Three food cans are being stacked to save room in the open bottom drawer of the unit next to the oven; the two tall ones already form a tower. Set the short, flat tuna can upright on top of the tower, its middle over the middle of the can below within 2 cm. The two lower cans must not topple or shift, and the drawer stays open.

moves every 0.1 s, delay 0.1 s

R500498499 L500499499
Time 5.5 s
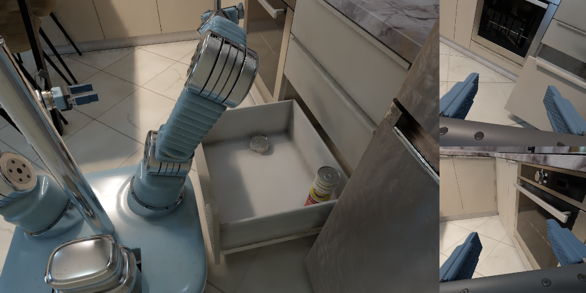C546 R505585483514515598597477490094e500557348 L385646463586514550552483416094e326569394

R503507500498501500500
R508521501494502500500
R514538502489504501500 L500498500
R518551501484507502500
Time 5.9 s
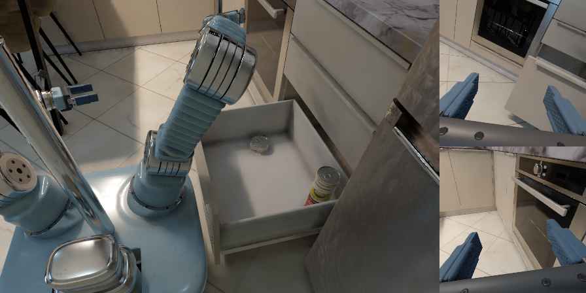C546 R507591484515520597597477489094e499556350 L385646463586514550552483416094e326569394

R522559498481509502500
R523562496480511502500
R523561493480512503500
R523562491480513503500
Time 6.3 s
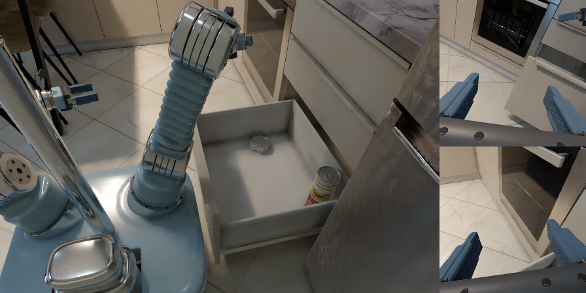C546 R516616483527546585596477482094e493551361 L385646463586514550552483416094e326569394

R522561490483514503500
R521561489485515504500
R521560488489515504500
R520559488492515505500
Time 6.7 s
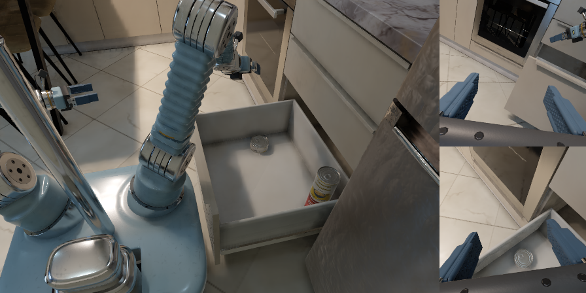C546 R525642479539565565592477469094e493551378 L385646463586514550552483416094e326569394

R519558488495515505500
R518556489499514506500
R517556490502513507500
R516557491504512507500e529531537
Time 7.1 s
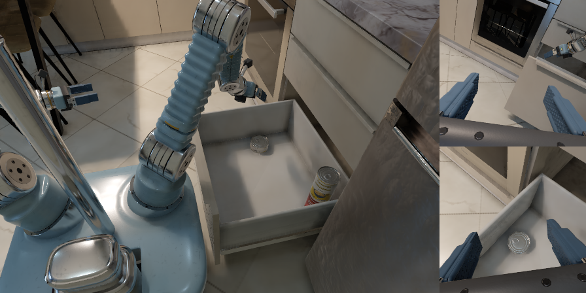C546 R533667475545572553586482451094e501557396 L385646463586514550552483416094e326569394

R515558493506511507500
R513558494508510507500
R511558496507507506500
R510558498505504504500
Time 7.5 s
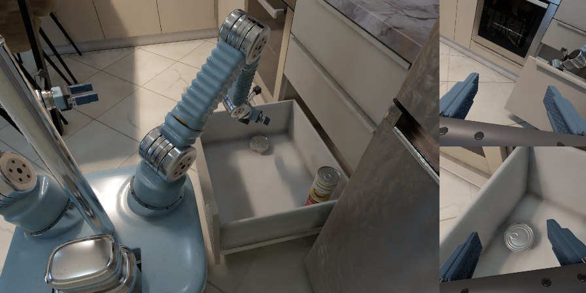C546 R539692472546572552578496438094e514572410 L385646463586514550552483416094e326569394

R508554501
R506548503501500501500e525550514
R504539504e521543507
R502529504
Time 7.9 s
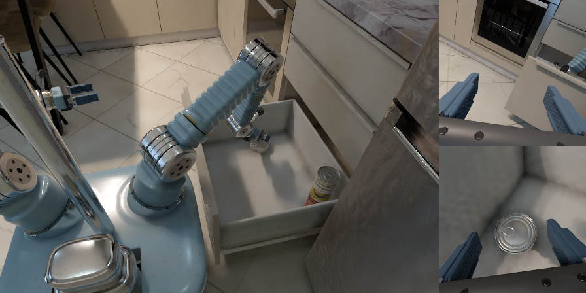C546 R543715472544572553577500436094e527594418 L385646463586514550552483416094e326569394

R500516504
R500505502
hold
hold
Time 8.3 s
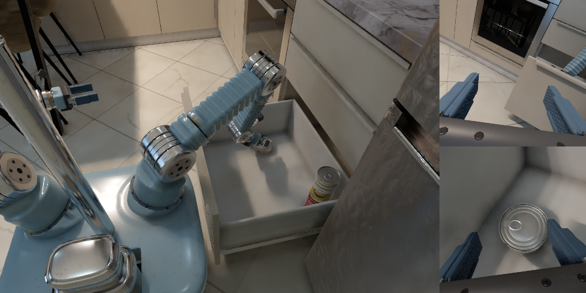C546 R543721474544572553577500436094e530603420 L385646463586514550552483416094e326569394

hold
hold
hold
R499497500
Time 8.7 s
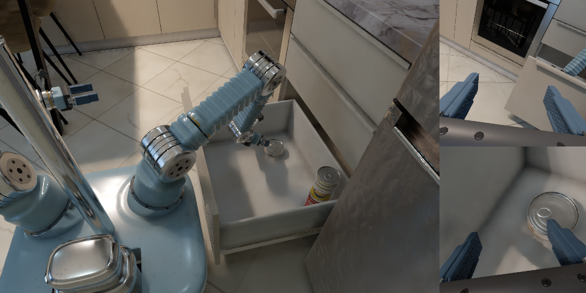C546 R543721474544572553577500436094e530603420 L385646463586514550552483416094e326569394

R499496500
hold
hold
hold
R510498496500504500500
